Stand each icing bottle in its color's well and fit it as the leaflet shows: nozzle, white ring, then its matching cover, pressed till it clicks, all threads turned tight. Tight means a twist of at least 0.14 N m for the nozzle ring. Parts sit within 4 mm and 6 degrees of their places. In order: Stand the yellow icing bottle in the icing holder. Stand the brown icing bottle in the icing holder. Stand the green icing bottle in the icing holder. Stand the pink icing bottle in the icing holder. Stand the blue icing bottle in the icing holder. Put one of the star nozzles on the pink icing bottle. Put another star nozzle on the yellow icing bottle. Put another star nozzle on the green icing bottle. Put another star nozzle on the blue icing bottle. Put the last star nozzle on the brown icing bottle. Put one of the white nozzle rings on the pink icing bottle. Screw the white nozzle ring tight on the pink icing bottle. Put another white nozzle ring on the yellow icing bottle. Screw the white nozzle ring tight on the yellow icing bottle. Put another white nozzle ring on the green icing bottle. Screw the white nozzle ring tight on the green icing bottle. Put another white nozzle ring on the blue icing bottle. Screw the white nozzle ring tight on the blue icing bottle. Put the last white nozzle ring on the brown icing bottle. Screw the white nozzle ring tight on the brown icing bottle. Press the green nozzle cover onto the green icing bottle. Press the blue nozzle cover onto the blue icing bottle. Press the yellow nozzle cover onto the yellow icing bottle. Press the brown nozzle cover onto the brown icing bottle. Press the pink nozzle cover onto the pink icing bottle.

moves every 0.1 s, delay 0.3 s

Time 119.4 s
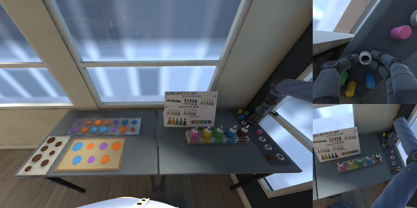C542 R705682392500600500419501441027t500474677i515524678m485524678e670556294

R495485498500490500500t500527488
R487477495500484500500
R478472493500478500500
R468470490500472500500
R460471488499468500500
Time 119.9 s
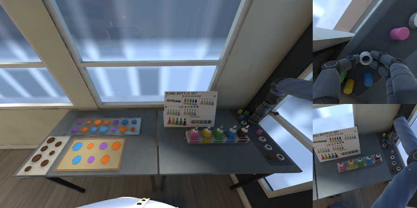C542 R703679391500600500426500433024t500477676i515523677m485523677e671551292

R455474488499467501500t500526489i500478492m500478492e501476492
R453476488499466501500
R453478487499466501500
R452480487499466501500
R451483487499466501500e501492495
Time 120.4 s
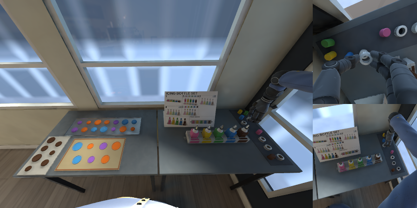C542 R685665387501600501468501405024t500477676i515523677m485523677e674540284

R451483487499466501500e502499496
R451484487499466501500e500495498
R450484487499465501500
R450485487499466501500
R450486487499466501500
